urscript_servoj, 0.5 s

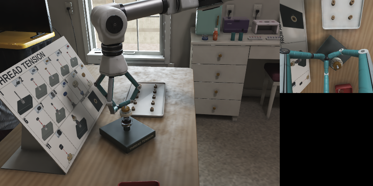R joints 73 23 -83 68 -105 84 63, 606 -58 67, 1 0 -100, -94 33 -1, 10, tips 0 -11 166, 11 6 166, -10 6 166. Torso joints 471. Base. Camera 300 582 494, 30 -84 -45, -95 -32 -3
servoj([1.2767, 0.4070, -1.4552, 1.1788, -1.8308, 1.4597, 1.1073])
rq_move(240)
set_thumb([0.000, -0.011, 0.166])
set_index([0.011, 0.006, 0.166])
set_middle([-0.010, 0.006, 0.166])
set_torso([0.471])
set_base([0.000, 0.000, 0.0000])

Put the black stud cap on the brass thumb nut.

servoj([1.3071, 0.4376, -1.4469, 1.3180, -1.8139, 1.5196, 1.2076])
rq_move(255)
set_thumb([0.000, -0.007, 0.164])
set_index([0.004, 0.002, 0.163])
set_middle([-0.004, 0.003, 0.163])
set_base([0.000, 0.000, 0.0002])
